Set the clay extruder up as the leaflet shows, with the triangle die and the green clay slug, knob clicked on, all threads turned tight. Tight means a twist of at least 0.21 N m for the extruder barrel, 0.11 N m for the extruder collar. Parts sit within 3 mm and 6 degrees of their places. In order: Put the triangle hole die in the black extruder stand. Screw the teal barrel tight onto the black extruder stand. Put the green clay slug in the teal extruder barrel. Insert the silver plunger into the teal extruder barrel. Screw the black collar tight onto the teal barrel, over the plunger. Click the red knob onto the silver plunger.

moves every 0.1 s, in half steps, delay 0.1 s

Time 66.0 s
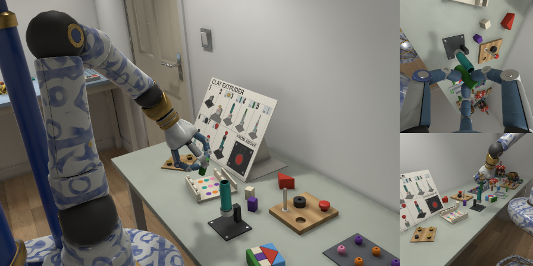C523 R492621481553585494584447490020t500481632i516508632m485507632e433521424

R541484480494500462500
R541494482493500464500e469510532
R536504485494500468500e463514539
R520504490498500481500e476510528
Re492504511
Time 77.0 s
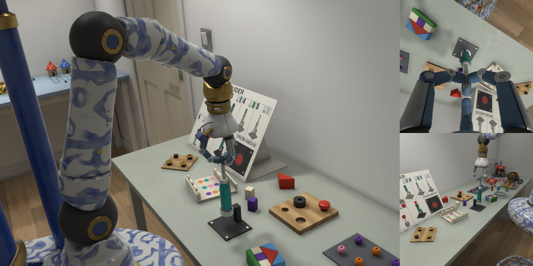C523 R503618476499600501455498589004t500490632i508505632m491505632e452523422

R500502500
hold
hold
R500508500
R500514500
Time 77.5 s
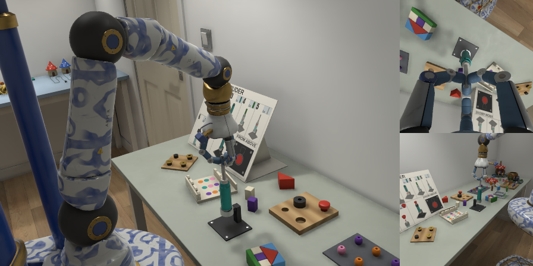C523 R503618476499600502455498589005t500490632i508505632m491505632e452523422

R500522500
R498530500
R498536500
R500536498
R500534498
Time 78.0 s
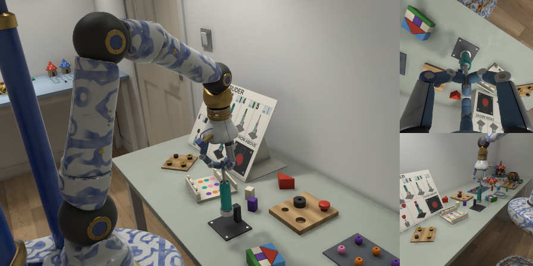C523 R503623476499600502455498589005t500490631i509505632m491506632e454524423

R500534498
R500532500
R498528500
R498524500
R500520498
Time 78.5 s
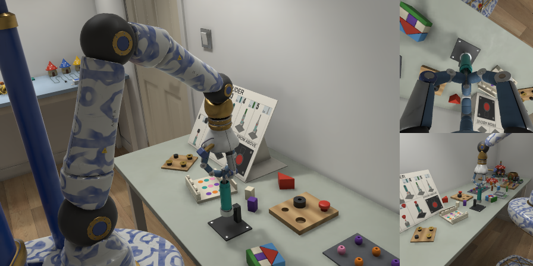C523 R503629476499600502455498589005t500490631i509505632m491506632e456525425

hold
hold
R498514498t500514490i480488483m520489483
R498510498t500505497i492495495m508495495
R498506498t500499500i499500500m501500500
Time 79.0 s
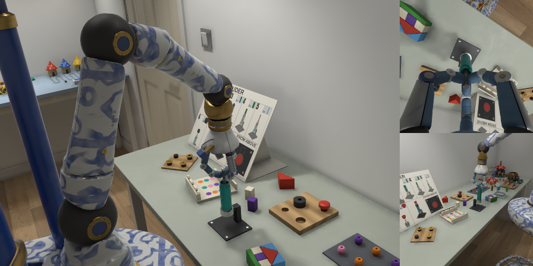C523 R503629476499600502455498589005t500490631i509505632m491505631e456525425

R500502500t500498500i501500500m499500500
R500500500t500498500i502501500m499501500
Rt500498500i502501500m498501500
Rt500494500i506503500m495503500
Rt500488501i511506500m489507500
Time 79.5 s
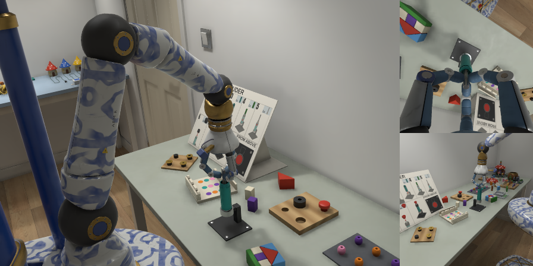C523 R503629476499600501455498589010t500486631i511506632m489507632e456525425

Rt500484501i514508501m486508501
Rt500487501i513507501m488507501
hold
Rt500497501
R500486500500498500500m498501501
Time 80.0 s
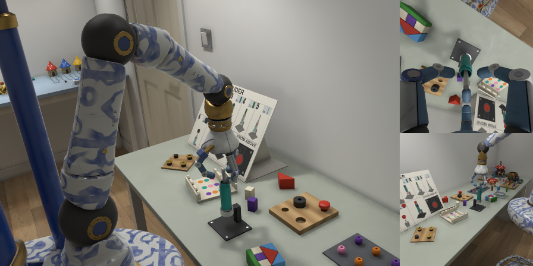C523 R503629476499600501455498589046t500469632i527515633m474516632e456525425

R500462500500492500500
R512448502500484498500i501501500
R533452507500472498500
R554472513500464500500
R568498516500462500500e543518529
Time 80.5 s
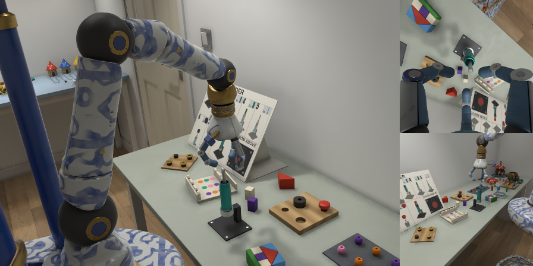C523 R507619477500600502442498581048t500468633i528516633m472516633e455524424

R572518517500464500500
R568528518500464498500
R568534516500462498500
R566538516500462498500
R564542515500464498500
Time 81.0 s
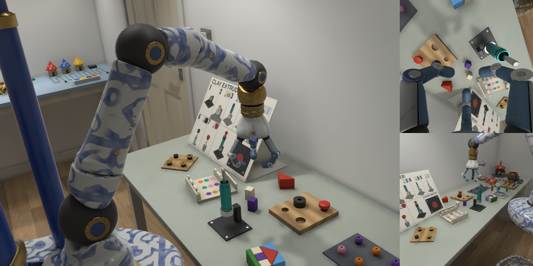C523 R526625482499600501417498556049t500468633i528516633m472516633e469531431

R562544515500464498500
R558546516500462498500
R558550514500462498500
R556552514502464498500
R556552514502464498500
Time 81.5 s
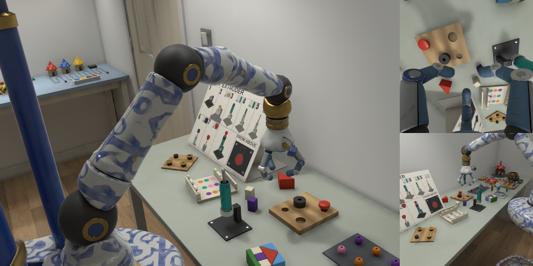C523 R541636486499600500404499528049t500468633i528516633m472516633e484543437

R552554515501464496500
R550558513501462496500
R545556511500466498500
R537550510500470498500
R523536507500480498500
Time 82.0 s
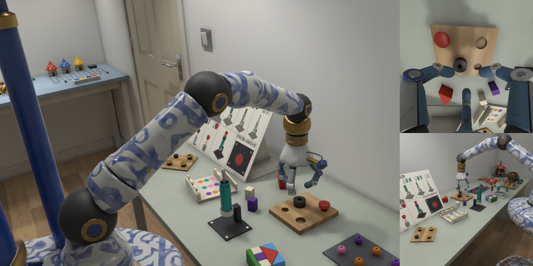C523 R556652489499600500400499492049t500468633i528516633m472516633e497559441

R510516502502490498500
hold
hold
hold
R497512504
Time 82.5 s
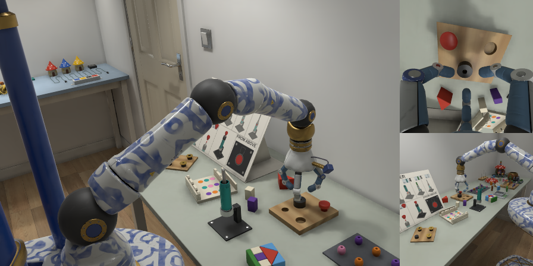C523 R558655490500600500401500484049t500468633i528516633m472516633e500563442

R497524505
R497530504
R500526500
R500524500
R500522500
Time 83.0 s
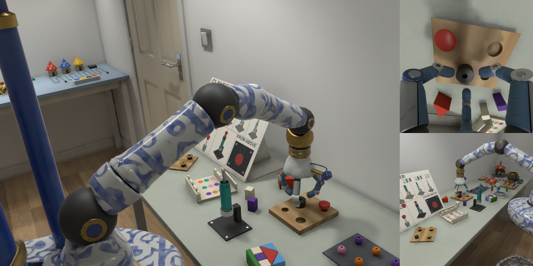C523 R558661491500600501401500485049t500468633i528516633m472516633e501566443

R500520500
R500516500
R500510500
hold
hold
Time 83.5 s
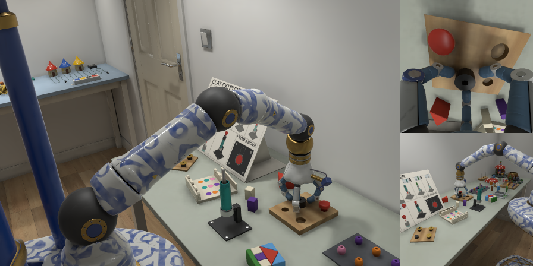C523 R558666491500600501401500485049t500468633i528516633m472516633e502568443

hold
Rt500504499i495497499m504498499
Ri495497499
Ri496498500
Rt500501500i496498500m504497500
Rt500506500i496498500m504497500
Ri496498500m504497500
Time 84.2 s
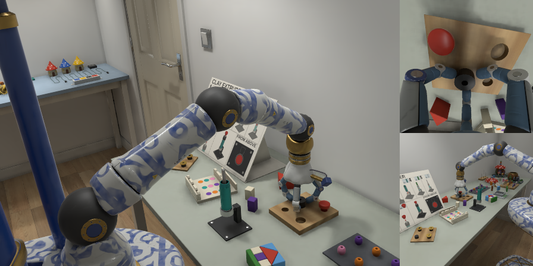C523 R558666491500600501401500485040t500472632i524514632m476514633e502568443

Ri496498500m504497500
Rt500498500i500499500m501500500
Rt500502498i495496497m506497496
Rt500507495i489494493m512493492
Rt500511494i485492490m515491490
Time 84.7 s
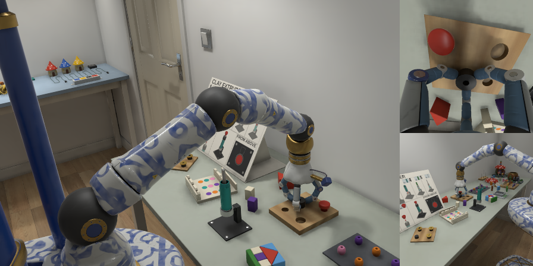C523 R558665491500600501401500485033t500475633i521512633m479512633e502568443

Rt500507497i490495495m509495495
R496486499500498500500i491495495
R490462498500492500500
R477438493500484500500
R459422489500476500500e463430480
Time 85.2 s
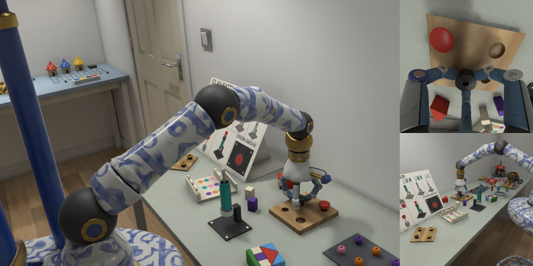C523 R557664491500600500401500483030t500476632i519511631m480511632e501565442

R444414484500472500500t500507496m510494494
R436412483500470502500t500508495i489494493m512493493
R432414482498470502500t500509495i488493492m513493492
R430416481498468502500t500510495i487492492m514492492
R426418481500468502500
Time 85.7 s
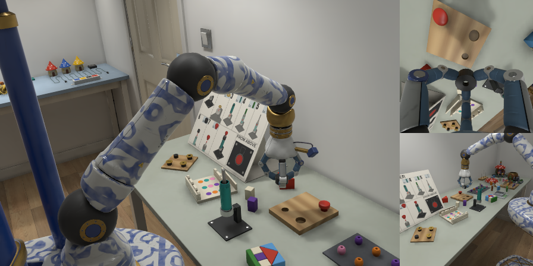C523 R542640487501600501409501459030t500476631i519511631m480511632e489545435

R425422478500470502500
R421426477500470502500
R417430478500470502500
R415438478500470502500e446462446
R413448478500470502500e463472431
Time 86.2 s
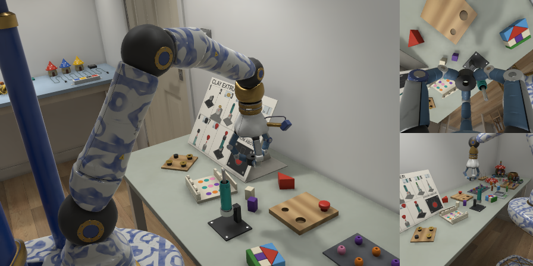C523 R521620481501600501424501435030t500476632i519511631m480511632e471529424

R421464475500474502500e473480435
R436482483500480502500e481488453
R457496489500488502500e492496472
R483500494500494502500
R496500499t500508496i490493494m512493493
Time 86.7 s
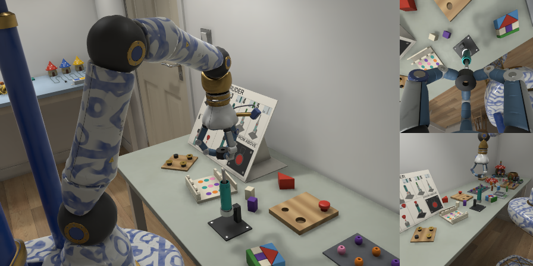C523 R503613476501600500439501421029t500476632i519511631m480511632e462524410

Rt500506497i492494495m509495495
hold
R500506500
R500520500e524508493
R502532500e539514488
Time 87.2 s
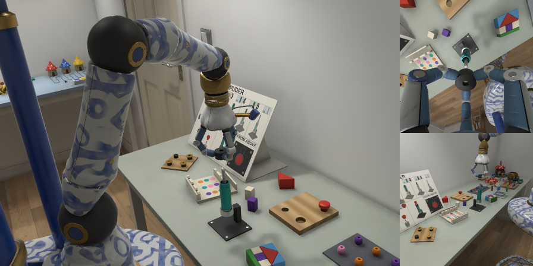C523 R503613476500600500440500420030t500476632i519511632m480511632e463525410

R504536499e541518488
R500538500e539518490
R498536500e539520490
R500536500e534518493
R502536500
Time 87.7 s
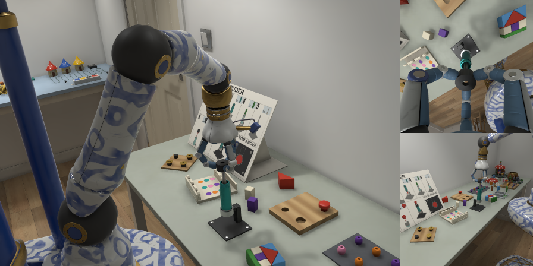C523 R503623476500600500440500420030t500476632i519511632m480511632e474529407

R500536502
R500532500
R500526500
R500518500
R500512500
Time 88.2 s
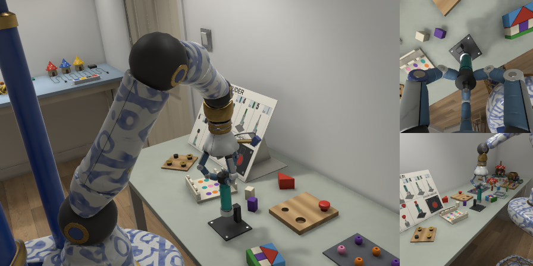C523 R503632476500600500440500420030t500476632i519511632m480511632e479532408

hold
Rt500508496i490494494m510493494
Rt500509496i489493493m512493493
Rt500510495i487492492m513492492
R498502500500510502500
R498502500500528502500
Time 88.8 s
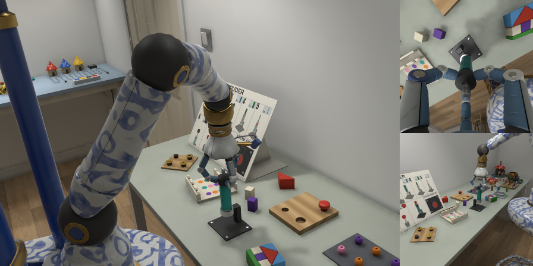C523 R503633476500600500439500421030t500476632i519510631m480510632e480533408

R498502500500556500500
R498502500500584500500
R498504500500602502500
R498504500500606502500
R498504500498608502500
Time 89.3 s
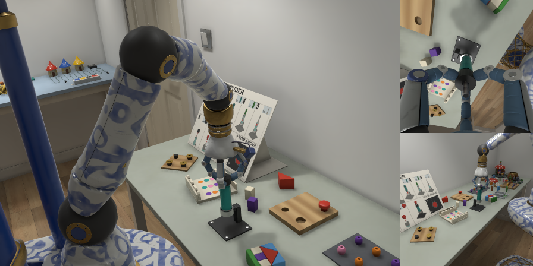C523 R503634476500600501406500466030t500476631i519511631m480510632e475530412

R500504500498608502500
R500504500500608502500
R500504500500608500500
R500504500500608502500
R500504500500608502500
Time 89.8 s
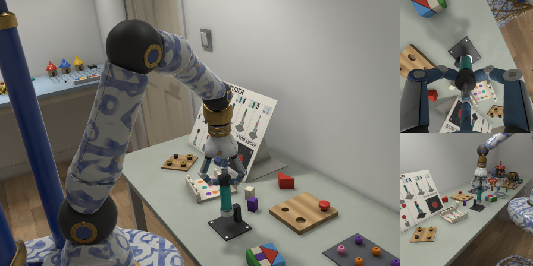C523 R503633476501600500426500567030t500476631i519511631m480510632e468527417

R500504500500610502500
R500504500500610502500
R500504498500608502500
R500504498498608500500
R500504498498608500500
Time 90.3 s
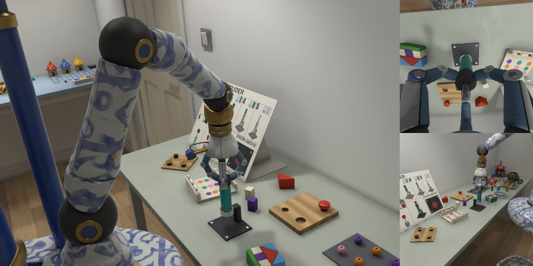C523 R503633477500600500516500599030t500476631i519511631m480510632e465526421

R500504498500608502500
R500504498502608502500
R500504498500608500500
R500504498500610500500
R501504496500610500500
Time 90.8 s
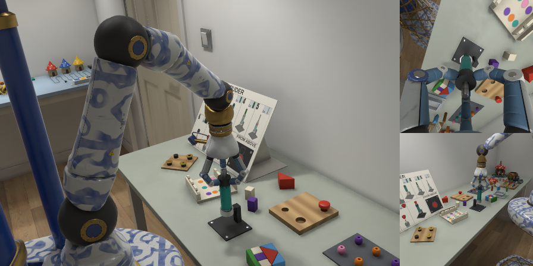C523 R503633477500600500592500540030t500476631i519511631m480510632e462526424

R499504496500608500500
R498504498500608500500
R498504498500608500500i488491492
R499504496500608500500
R499504496500608500500
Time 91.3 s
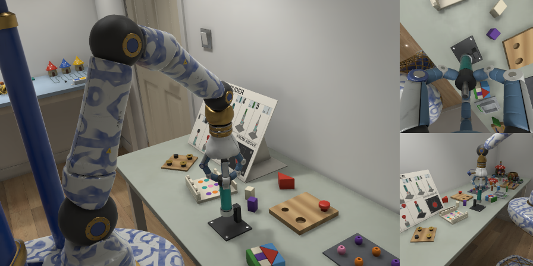C523 R504633476500600500584500445030t500476631i519510631m480510632e459526426

R498504498500608500500
R498504498500608500500
R498504498500610502500
R498504498500610502500
R498504498498608500500
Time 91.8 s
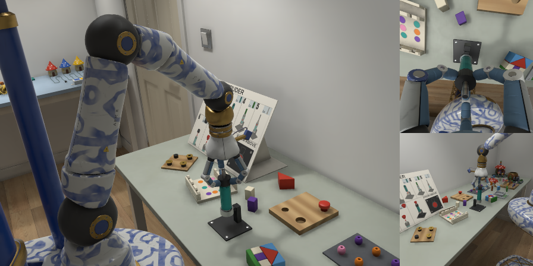C523 R503634476499600501500501400030t500476631i519510631m480510632e457525428

R498504498498592500500
R498504498500566500500
R500504498500548500500
R500506498498540502500e483504525
R498506498498540502500e461506549
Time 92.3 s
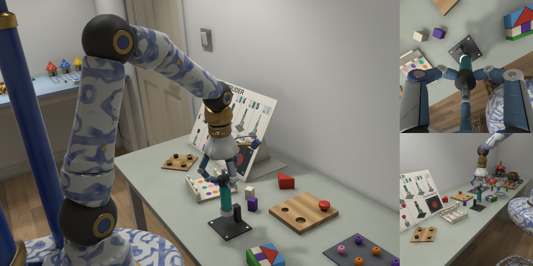C523 R503634476500600501438501422030t500476631i519510631m480510632e455525429

R498506498498542500500e446510562
R501506496498546500500e435520576
R501504496498550500500e429534585
R500502498498536498500e448528561
hold
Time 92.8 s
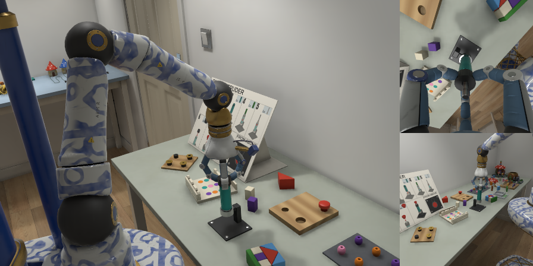C523 R503634476500600500412500452030t500475631i519510631m480509632e441529446

hold
hold
R500500500500500500500
hold
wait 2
R502502498500498500500t500507497i493494495m509495495
